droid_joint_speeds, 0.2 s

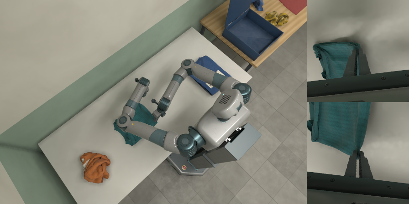R joints 70 1 -98 110 61 -72 111, 387 192 899, 0 31 -95, 1 -95 -31, 8. L joints 69 27 -86 94 63 -103 67, 608 195 896, 0 32 -95, 1 -95 -32, 7. Torso joints 803. Base. Camera 88 472 2425, 26 -23 -94, -66 -75 -1

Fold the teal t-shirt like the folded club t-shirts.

[0.31, -0.27, 0.22, -0.09, 0.45, -0.33, 0.09, 0.95, 0.31, 0.28, 0.04, 0.27, 0.39, 0.03, -0.03, 0.94, -0.003, 0.000, 0.000, 0.00]
